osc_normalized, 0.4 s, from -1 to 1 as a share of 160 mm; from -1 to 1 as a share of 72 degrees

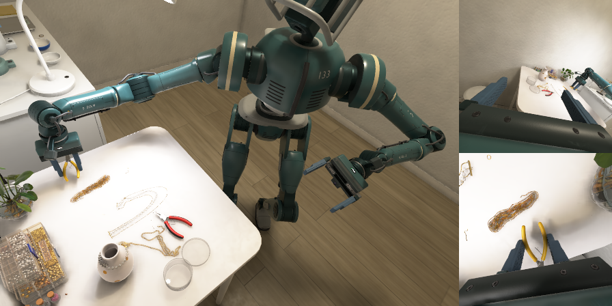R 347 -673 42, 11 8 -99, 57 -82 0, 45. L 409 77 207, 58 -81 -7, -79 -58 19, 110. Camera 856 -214 784, -68 4 -74, -8 99 13

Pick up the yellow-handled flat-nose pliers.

[-0.039, 0.498, 0.075, -0.005, -0.002, 0.188, 0.45, 0.000, 0.000, 0.000, 0.000, 0.000, 0.000, -1.00]
